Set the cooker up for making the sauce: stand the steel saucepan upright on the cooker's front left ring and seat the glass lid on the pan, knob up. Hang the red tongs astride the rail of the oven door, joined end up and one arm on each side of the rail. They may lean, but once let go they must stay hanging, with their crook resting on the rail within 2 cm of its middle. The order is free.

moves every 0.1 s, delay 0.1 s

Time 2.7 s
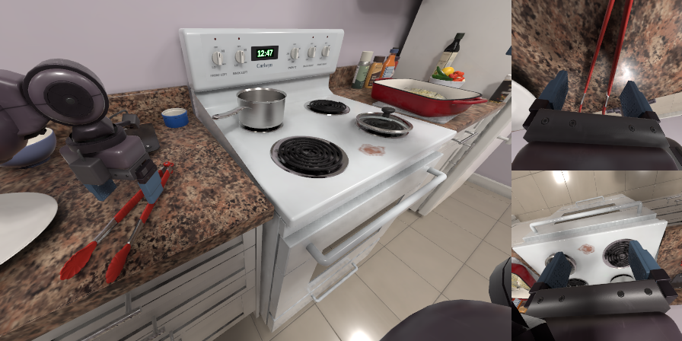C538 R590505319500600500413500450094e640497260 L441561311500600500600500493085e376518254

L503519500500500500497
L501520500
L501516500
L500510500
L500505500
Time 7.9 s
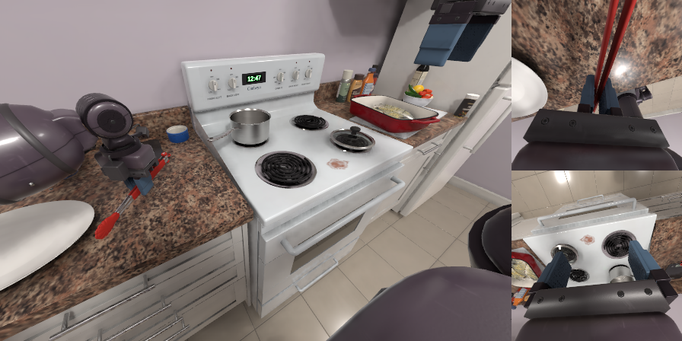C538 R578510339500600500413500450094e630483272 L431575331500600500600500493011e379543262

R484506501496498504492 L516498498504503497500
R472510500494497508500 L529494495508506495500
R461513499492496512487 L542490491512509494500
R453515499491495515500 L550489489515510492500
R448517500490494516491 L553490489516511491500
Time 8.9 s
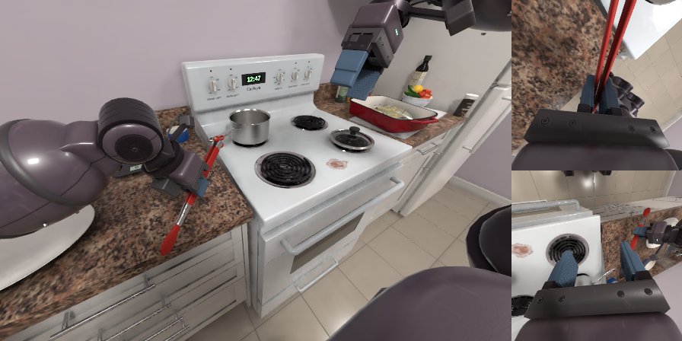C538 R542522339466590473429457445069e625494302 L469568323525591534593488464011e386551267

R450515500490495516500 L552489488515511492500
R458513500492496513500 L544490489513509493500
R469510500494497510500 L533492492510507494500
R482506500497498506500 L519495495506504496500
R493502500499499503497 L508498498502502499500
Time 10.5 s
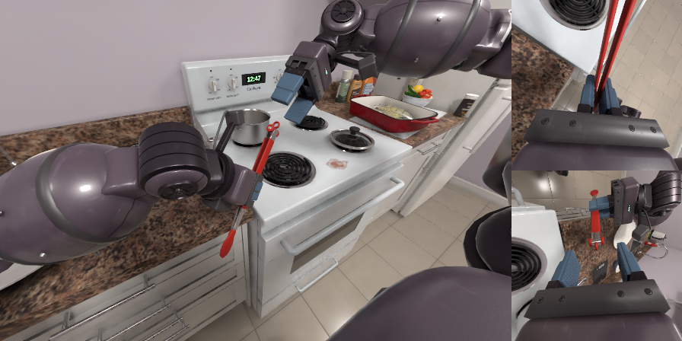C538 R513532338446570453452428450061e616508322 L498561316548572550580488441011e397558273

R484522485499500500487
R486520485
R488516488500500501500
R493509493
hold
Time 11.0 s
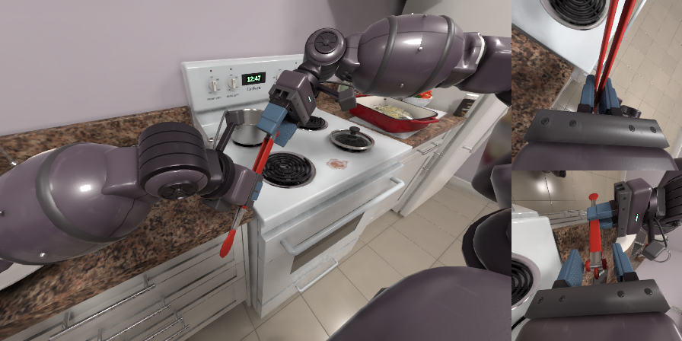C538 R505543331446569452452428450048e613512326 L498561316548572550580488441011e397558273

hold
R500500500500500500460
R500500500500500500460
R500501500500500500460
R500500500500500500460e500496500
R500500499500500500470
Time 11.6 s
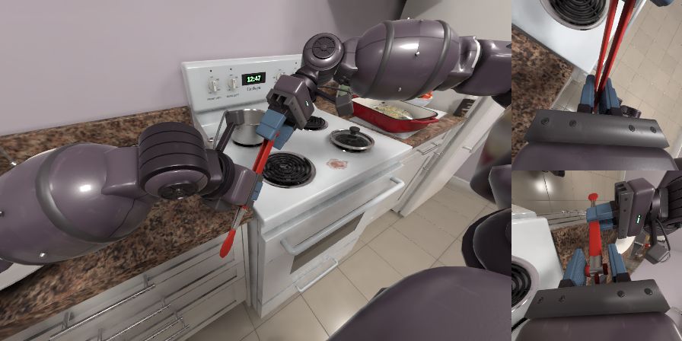C538 R505543330445569452453427450030e613513327 L498561316548572550580488441011e397558273

hold
R500500500
hold
hold
hold
hold
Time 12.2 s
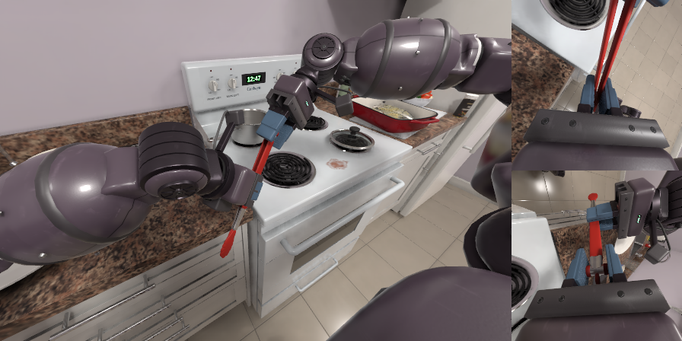C538 R505543330445569452453427450029e613512326 L498561316548572550580488441011e397558273

hold
L500500500500500500540
L500500500500500500540
L500500500500500500540
L500500500500500500540
L500500500500500500540
R499500500500501500500 L501500499500500500540
L501500499500500500531
hold
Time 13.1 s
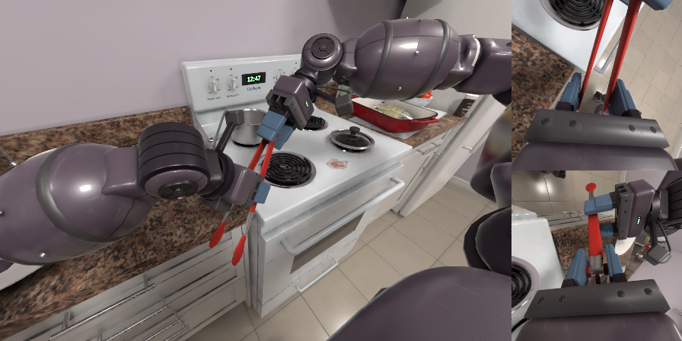C538 R505544330446569451452428450029e613512327 L498561316548572550580488441052e397558273

R500499501
hold
hold
hold
L497496498
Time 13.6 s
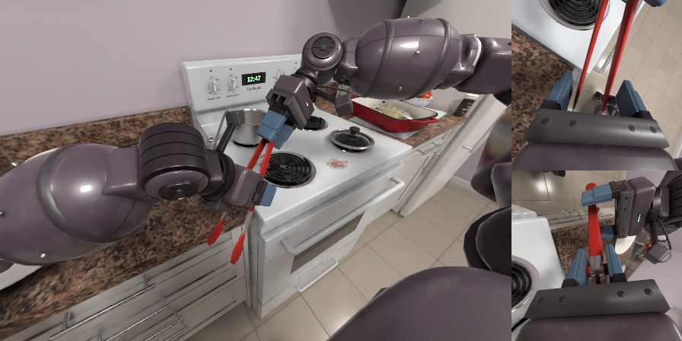C538 R505543330446569452452428450029e613512327 L499561316548572550580488441071e397558273

L493489493
L485481486
L478473480499500500500e479480490
R505501499501500500500 L468472478498500502500
R515502500502501498500 L459477478496500504500
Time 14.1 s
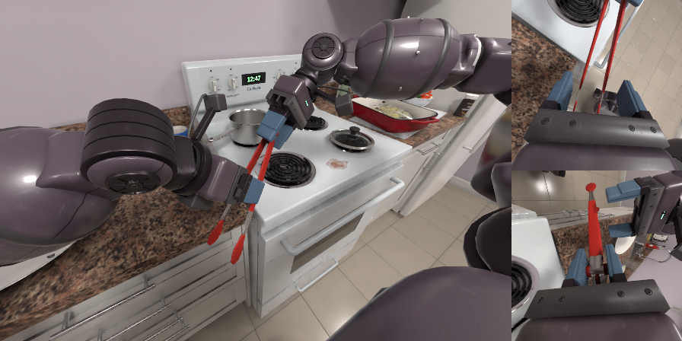C538 R505544330446569452452428450029e613512326 L491552309548572550580488441071e391553271

R529505500503502496500 L452484479494500505500
R542507501505503495500 L448489482493500506500
R551508503507504494500 L446492483493500507500
R555509505508504492500 L446492483492500507500
R556510507508504491500 L445492483492500507500
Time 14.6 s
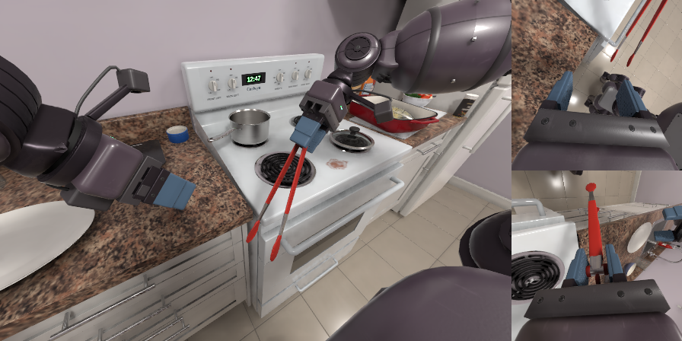C538 R525547331450578462444437447029e623500311 L464545299540582542581490443071e373543255

R557511510509504491500 L445493484492500507500
R557512513510505491500 L447493484493500507500
R556512516510506490500e503480463 L449492484493500507500
R555513520510506490500 L455494486494500506500
R554513524511506489500 L466496491495500504500
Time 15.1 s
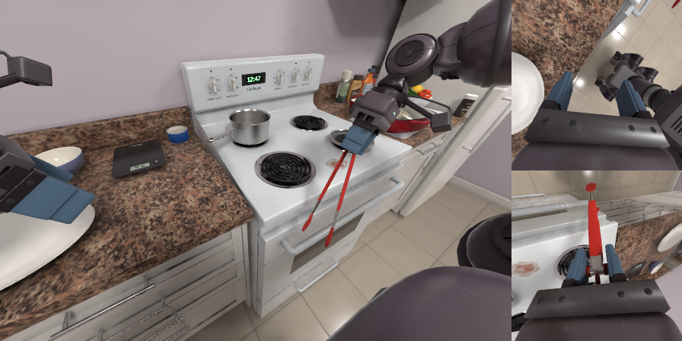C538 R555553337461590481429458443029e627484286 L437541291529591531582493444071e360536233

R553514527512506489500 L479498494496500503500
R552514530512507488500
R549514532512507488500 L498500500
R545513534512507489500 L500500501
R538511530511506490500
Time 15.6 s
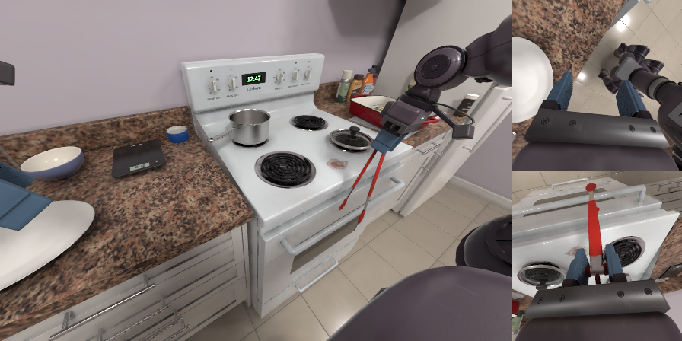C538 R582560352480598505417486446029e625478279 L430540288526593527583493444071e357533225

R529509523508504492500
R517506515505502495500
R506503508
R501500502
R500499500
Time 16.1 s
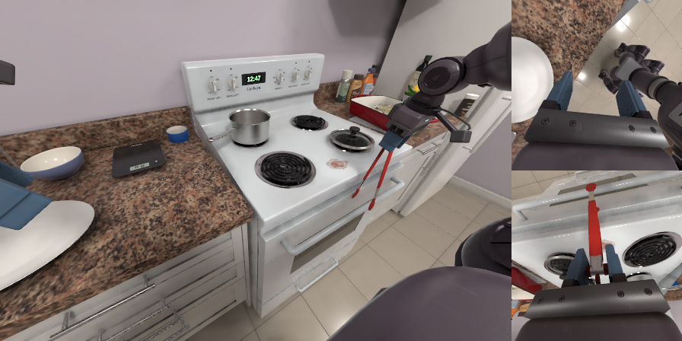C538 R592564361490598516414500450029e624478281 L430540288526593527583493444071e357533225

hold
R501504498
R503512495499500499500
R503522494
R502534496
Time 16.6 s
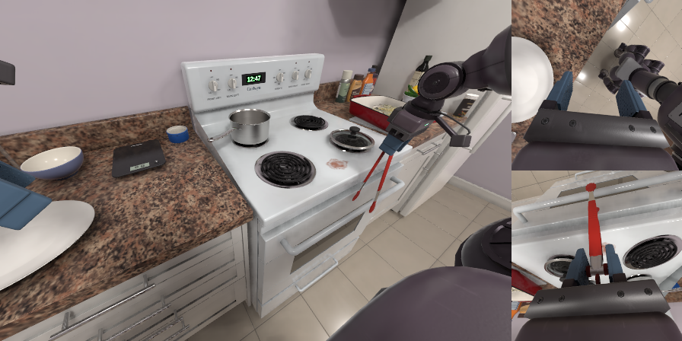C538 R593567359491598515414500450029e624478282 L430540288526593527583493444071e357533225

R500542499
R500546500
R500546501
R500545501
R499545501
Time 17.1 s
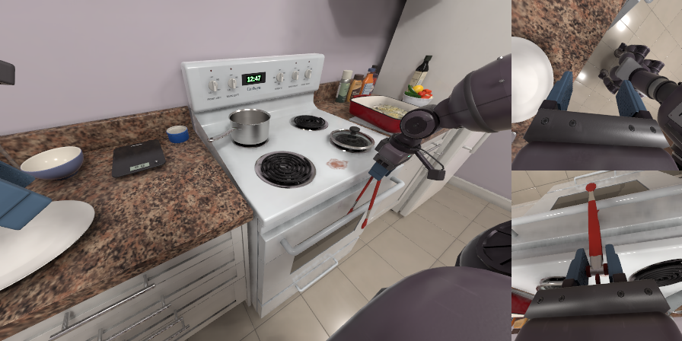C538 R593590359491598515414500449029e625484293 L430540288526593527583493444071e357533225

R499546501
R500545501
R500544500
R500538500
R499529500
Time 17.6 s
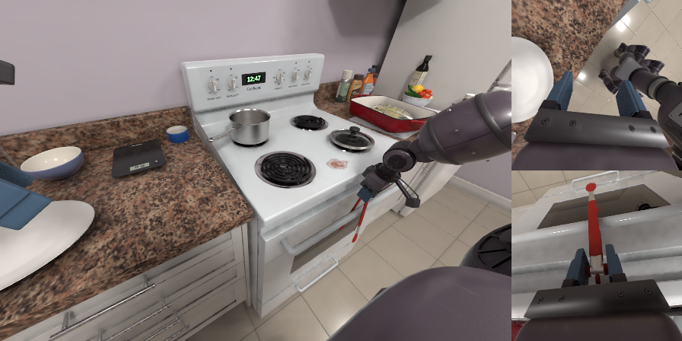C538 R593614359491598515414500449029e625499306 L430540288526593527583493444071e357533225

R499517500
R500507500
hold
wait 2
R500501500
R500503500
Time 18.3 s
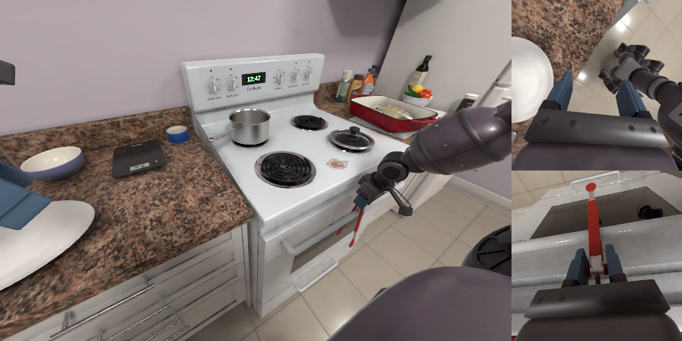C538 R593621359491599515414500449029e625505310 L430540288526593527583493444071e357533225

R500505500
R500505500
R499505500
R499506500
R500506501
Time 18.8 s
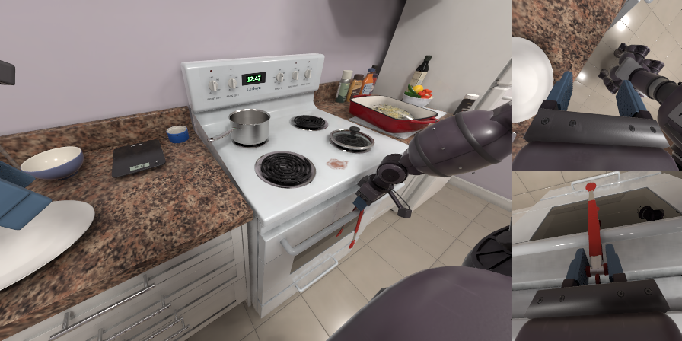C538 R593623359491599515414500450029e625507310 L430540288526593527583493444071e357533225

R500500500500500500500
hold
hold
R500500500
hold
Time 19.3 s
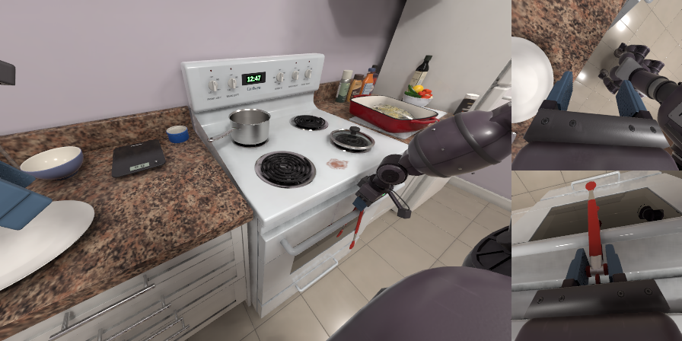C538 R593623359491599515414500450029e625507310 L430540288526593527583493444071e357533225

hold
R500500500500500500531
hold
hold
hold
hold
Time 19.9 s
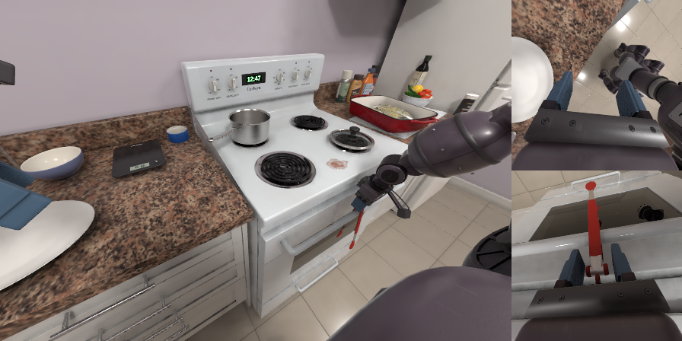C538 R593623359491599515414500450052e625507310 L430540288526593527583493444071e357533225

hold
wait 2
R500490500
R500477500500499500500
R500462500501497500500
R500452500500494499500
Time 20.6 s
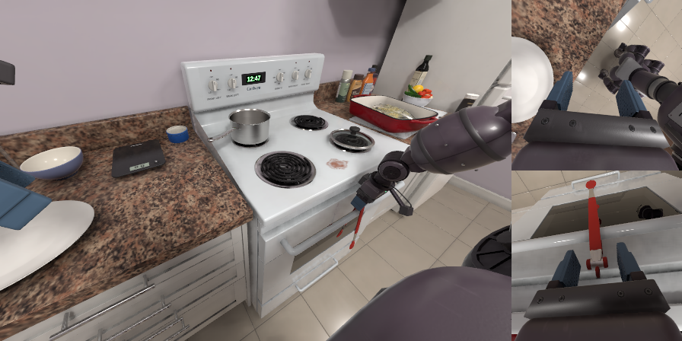C538 R593619359491599515414500449060e625503309 L430540288526593527583493444071e357533225

R499446500500489499500
R499444500500485498500
R499443500501482498500
R496444502501480498497
R487448508501478497500
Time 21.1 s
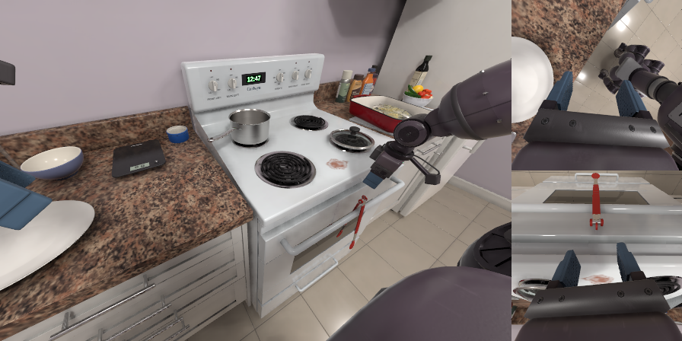C538 R593591359491599514427503432060e624486295 L430540288526593527583493444071e357533225

R478454515501476497500
R468464523501475497500
R461473527501476497500
R456482530501477497500
R454488532501479497500
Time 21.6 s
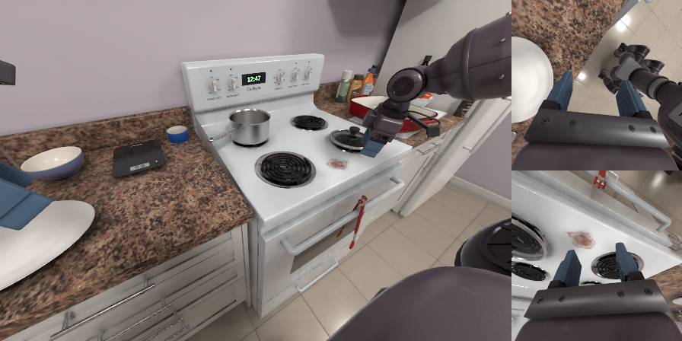C538 R582569367490599512459507409057e625486295 L430540288526593527583493444071e357533225

R453492532501480497500
R453494532501481497497
R453495532501481498500
R453495532501481498496e473541546
R453495532501481498500
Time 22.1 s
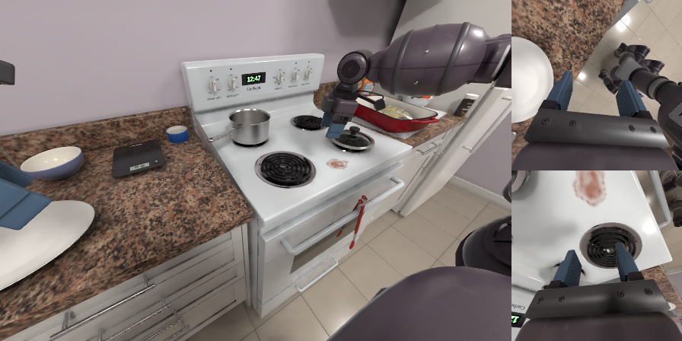C538 R557564383492599510496510401057e619509319 L430540288526593527583493444071e357533225

R452495532502481498500
R453495531502481498500
R454495531501481497497
R454496532501481497500
R453498532501482498497e444509525
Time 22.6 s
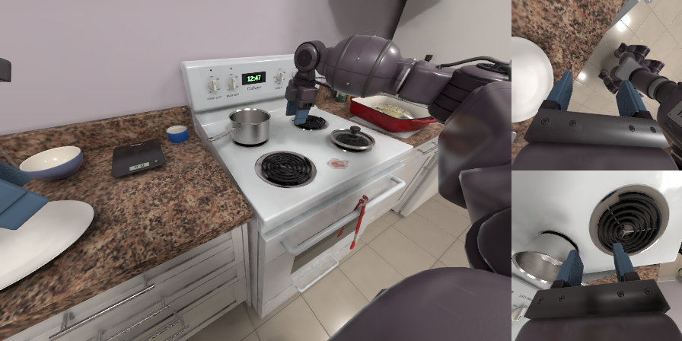C538 R532560400492599509532511406050e597525340 L430539288526593527583494444071e357533225

R456503530502484498500e445506520
R461509527502487498500e449506515
R471518521501493499500
R481519515
R493512507501500500500
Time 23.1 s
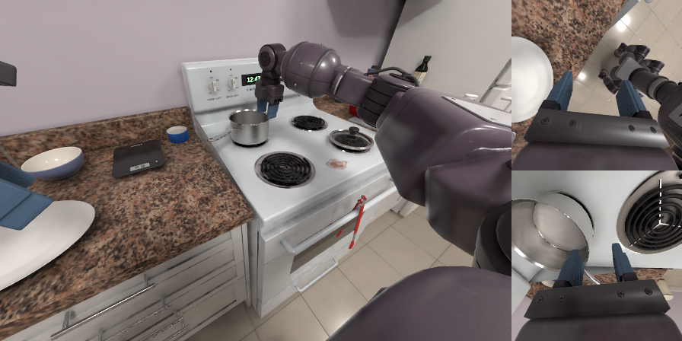C538 R508563417494600508559510420047e569530351 L430540289526593527583493444071e357533225

hold
hold
hold
hold
hold
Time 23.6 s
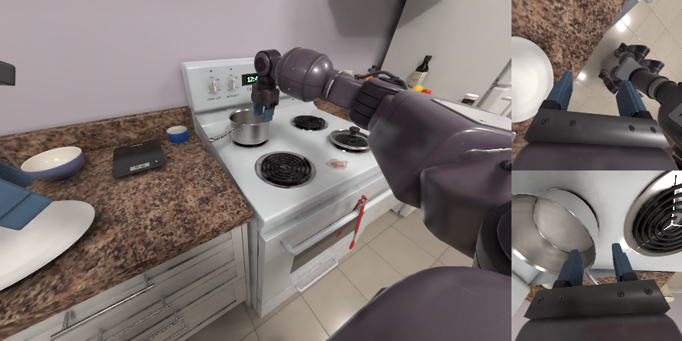C538 R506566419494599508559510420047e567532351 L430540288526593527583493444071e357533225

hold
R502500500
hold
hold
hold
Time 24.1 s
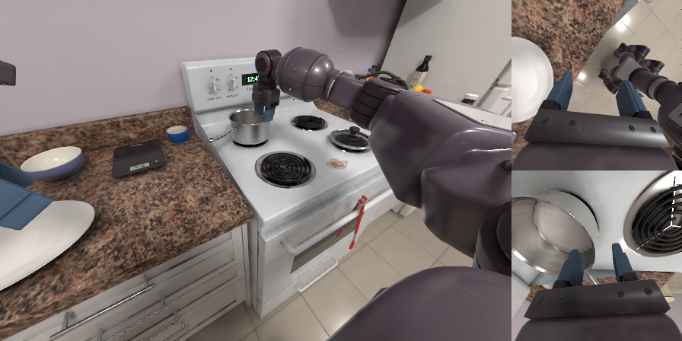C538 R506566419494599508559510420047e567531351 L430540288526593527583493444071e357533225

hold
R501507505500500500496
R502514509500500500492
R500524509
R498529505500500500496
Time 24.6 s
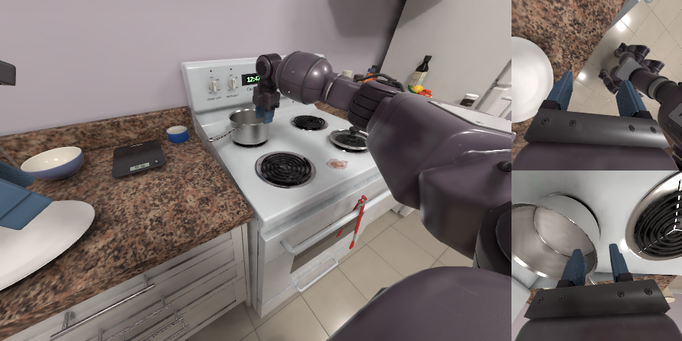C538 R507570421494599508559510420039e566533352 L430540288526593527583493444071e357533225

R498528503
R499522502
R499513501
R500504500
hold
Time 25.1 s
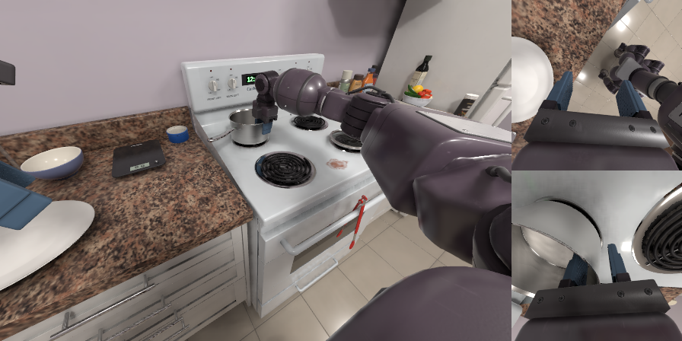C538 R506581422494599508559510420035e564539351 L430540288526593527583493444071e357533225

R501500500500500500464
hold
hold
R499500500
hold
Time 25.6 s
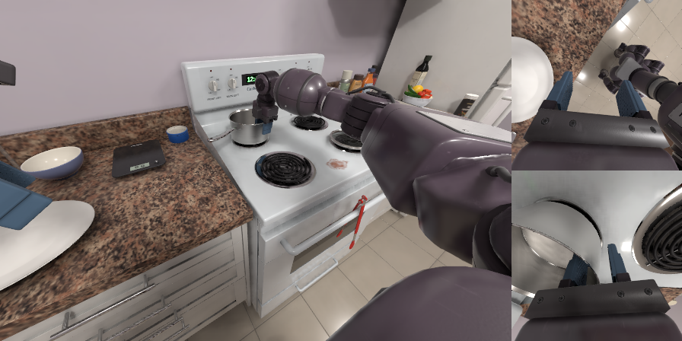C538 R506581422494599508559510420035e564539351 L430540288526593527583493444071e357533225

hold
hold
hold
hold
hold
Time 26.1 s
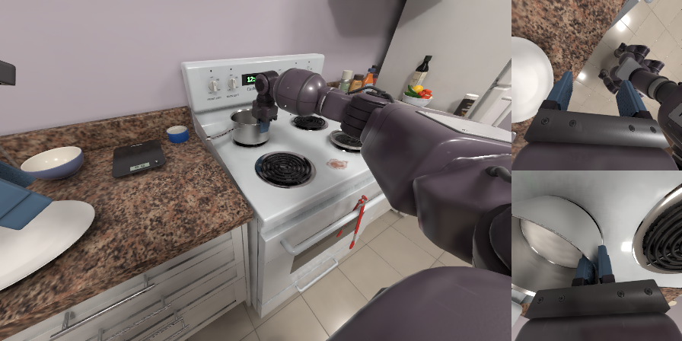C538 R506581422494599509559511420009e564539351 L430540288526593527583493444071e357533225

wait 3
R501490500
R502479498
R503465493
R508459484e524481497
R517473470e542486491
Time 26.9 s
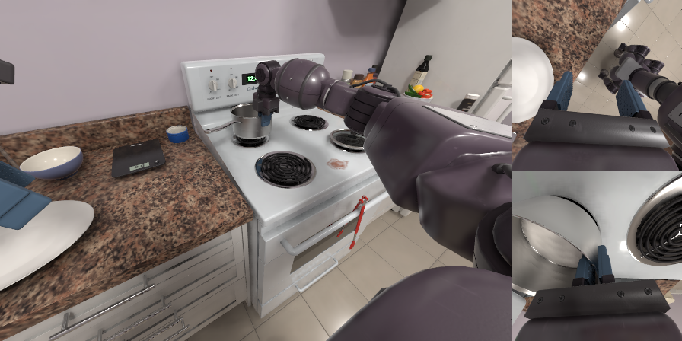C538 R507572420495600508559509420009e565535351 L430540288526593527583493444071e357533225

R524493459501500502500e555494485
R528504453e557497481
R528505452e554493478
R527506452501500501500e550489476
R527506452e548486473
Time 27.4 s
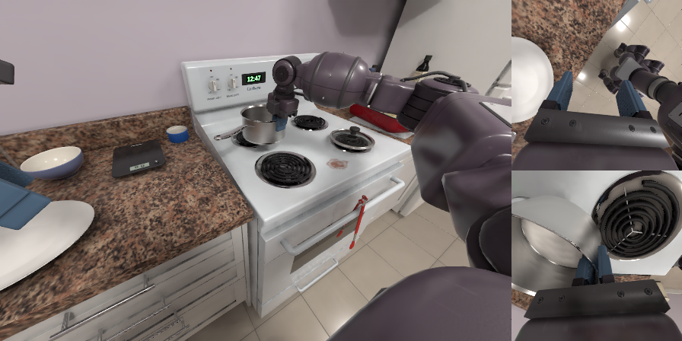C538 R520569398494599508559510420009e590530344 L430540288526593527583493444071e357533225

R527506452e543482472
R527506452e541477469
R525509455e536475469
R522511460501500502500
R517513469
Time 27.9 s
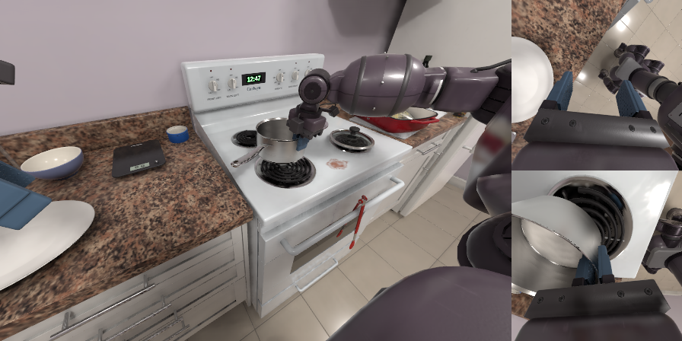C538 R534574373494599509559510420009e612521330 L430540288526593527583493444071e357533225

R512511479
R506506490
hold
hold
hold
hold
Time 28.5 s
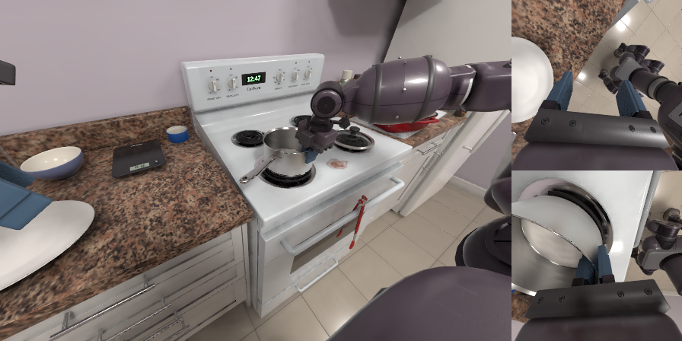C538 R539578366494599508559511420009e617515323 L430540288526593527583493444071e357533225

R499498500
R498498500502500502500
R498498500
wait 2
R499501500
R499504500
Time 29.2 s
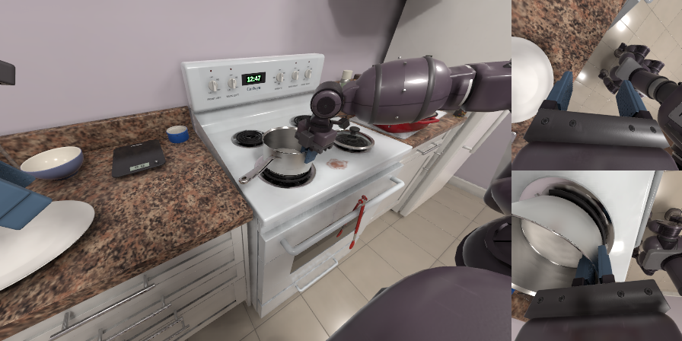C538 R538579366493599509559512420009e617515323 L430540288526593527583493444071e357533225

R500506500
R500507500500500500527
hold
hold
hold
